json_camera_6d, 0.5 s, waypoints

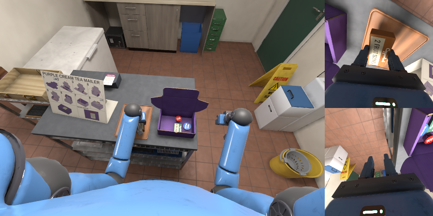R 329 81 769, 4 20 98, -99 -10 6, 30. L -142 92 837, -2 37 93, -99 10 -6, 55. Base. Camera 837, 0 -55 -83
{"right": {"position": [0.329, 0.081, 0.769], "rotation": [-0.106, 0.976, -0.190, -0.993, -0.095, 0.064], "gripper": 0.030}, "left": {"position": [-0.142, 0.092, 0.837], "rotation": [0.115, 0.925, -0.361, -0.993, 0.099, -0.064], "gripper": 0.055}, "base": [0.000, 0.000, 0.000]}

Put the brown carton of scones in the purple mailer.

{"right": {"position": [0.329, 0.081, 0.768], "rotation": [-0.106, 0.976, -0.190, -0.993, -0.095, 0.065], "gripper": 0.030}, "left": {"position": [-0.122, 0.068, 0.811], "rotation": [0.106, 0.927, -0.360, -0.994, 0.091, -0.058], "gripper": 0.045}, "base": [0.000, 0.000, -0.001]}
